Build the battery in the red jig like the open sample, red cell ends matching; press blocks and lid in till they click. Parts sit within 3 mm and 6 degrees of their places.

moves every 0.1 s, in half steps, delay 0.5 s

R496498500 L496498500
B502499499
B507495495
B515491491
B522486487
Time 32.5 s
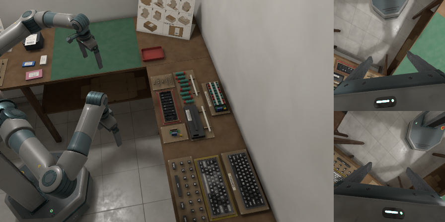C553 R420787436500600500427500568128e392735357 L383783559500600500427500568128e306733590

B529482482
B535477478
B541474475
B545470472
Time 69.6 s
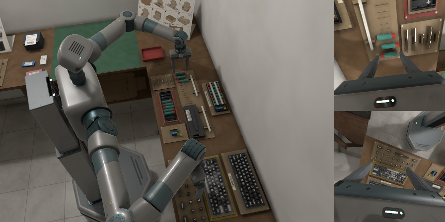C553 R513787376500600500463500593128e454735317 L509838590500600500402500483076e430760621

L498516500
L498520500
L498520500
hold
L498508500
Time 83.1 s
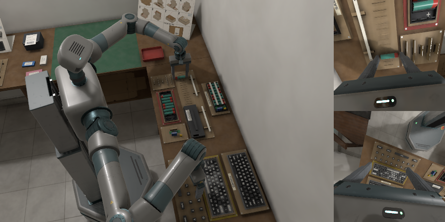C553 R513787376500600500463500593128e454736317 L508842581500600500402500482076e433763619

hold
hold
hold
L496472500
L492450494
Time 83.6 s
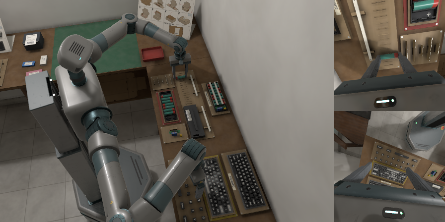C553 R513787376500600500463500593128e454736317 L508842581500600500402500482064e433763619

L476444470
L455454441
L437472417e498486502
L427486405e504492498
L423496399
L423500397
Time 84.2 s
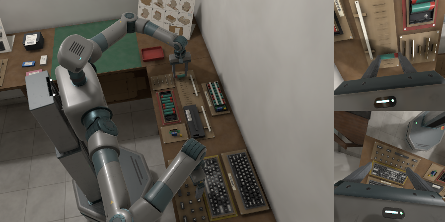C553 R513787376500600500463500593128e454736317 L508838581500600500402500482064e432761619

L425500399498502500500
L429504405
L445518429
L463532452
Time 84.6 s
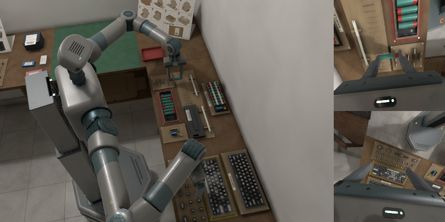C553 R513787376500600500463500593128e454735317 L499834568501600501402501482064e432759620

L480540478
L492540492
L496532498
L498522500500500500500
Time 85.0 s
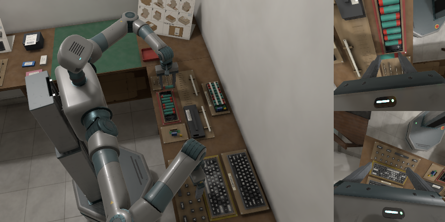C553 R513787376500600500463500593128e454736317 L487834552501600500402501482064e434760619

hold
hold
hold
hold
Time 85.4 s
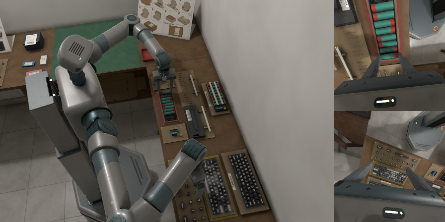C553 R513787376500600500463500593128e455736317 L484840547500600500402500483064e436764617

L498498500500500500512
hold
hold
hold
hold
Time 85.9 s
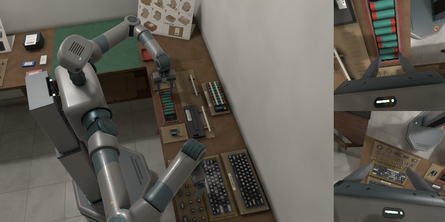C553 R513787376500600500463500593128e454736317 L484843547500600500402500483064e436766617

hold
L496476502
L492456508500500500482
L476450530e470462524
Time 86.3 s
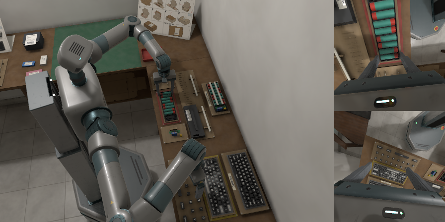C553 R513787376500600500463500593128e454736317 L484843547500600500402500483076e436766617

L457458557500500500470
L439476579
L431488591500500500482
L429496595
L433500591500500500494
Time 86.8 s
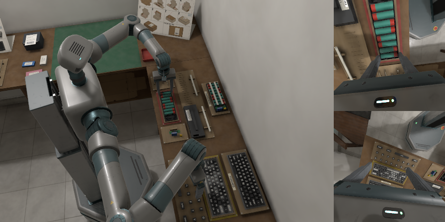C553 R513787376500600500463500593128e454736317 L484839548500600500402500483058e436764617

L445512573
L461520552
L476522530
L488518514
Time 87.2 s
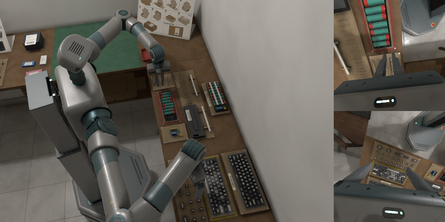C553 R513787376500600500463500593128e454735317 L475835560500600500402500483020e424760625

L494510506
hold
hold
hold
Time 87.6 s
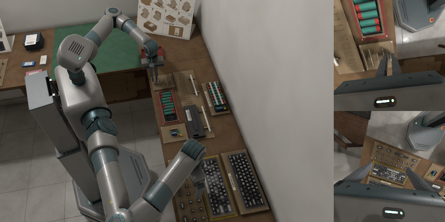C553 R513787376500600500463500593128e454735317 L467837571500600500401500483014e408760631

L498506500
L498512500
L498516500
L498514500
L498510500
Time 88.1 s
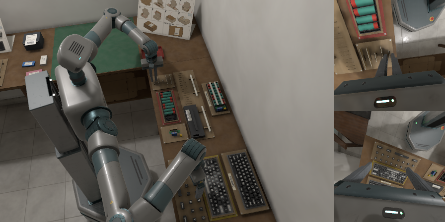C553 R513787376500600500463500593128e454736317 L466839572500600500402500483014e406761632

L498506500
hold
hold
L498500500500500500486
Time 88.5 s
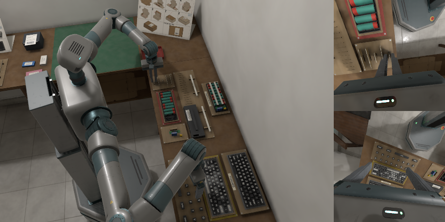C553 R513787376500600500463500593128e454736317 L466841572500600500402500483014e406762631

hold
hold
hold
hold
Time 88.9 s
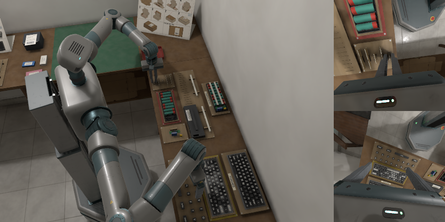C553 R513787376500600500463500593128e454736317 L466842572500600500402500483014e406762631

hold
L498474500
L500454494e508474500
L510446466504500500500e546468487
L519456434508500502500
L529472408510500502500
